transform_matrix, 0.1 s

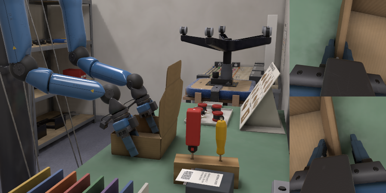R 503 -133 28, 46 -5 -89, -1 -100 5, 57. L 503 136 24, 43 -1 -90, -2 -100 0, 18. Base. Camera 874 -1248 486, -28 93 -22, 96 29 0
right matrix: 0.889 -0.007 0.459 0.503 0.017 -0.999 -0.049 -0.133 0.458 0.051 -0.887 0.028; gripper: 0.057
left matrix: 0.902 -0.018 0.431 0.503 -0.017 -1.000 -0.007 0.136 0.431 -0.001 -0.902 0.024; gripper: 0.018
base: 0.000 0.000 0.000

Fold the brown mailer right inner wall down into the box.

right matrix: 0.890 -0.007 0.456 0.506 0.018 -0.999 -0.051 -0.133 0.455 0.053 -0.889 0.027; gripper: 0.017
left matrix: 0.893 -0.012 0.450 0.504 -0.013 -1.000 -0.003 0.136 0.450 -0.003 -0.893 0.013
